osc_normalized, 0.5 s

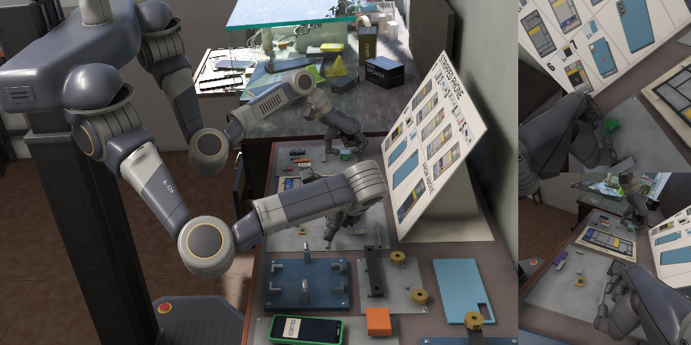R 477 -149 20, -35 -1 -94, 11 99 -5, 9, tips 18 30 106, 18 64 108, 6 43 74, -10 40 66, -22 39 59. L 532 198 8, 0 0 -100, -100 1 0, 19, tips 17 -23 106, 17 -71 108, 7 -43 75, -10 -40 66, -21 -39 59. Base. Camera 492 -1100 765, -13 84 -52, 99 8 -11

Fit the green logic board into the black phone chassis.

[0.000, 0.000, 0.000, 0.000, 0.000, 0.000, 0.82, 0.000, 0.000, 0.000, 0.000, 0.000, 0.000, 0.000, 0.000, 0.000, 0.000, 0.000, 0.000, 0.000, 0.000, 0.000, 0.000, 0.000, -0.024, 0.008, 0.014, -0.001, 0.76, 0.008, -0.048, 0.000, 0.006, 0.032, 0.005, 0.000, 0.000, 0.000, 0.000, 0.000, 0.000, 0.000, 0.000, 0.000, 0.000, 0.000, 0.000]
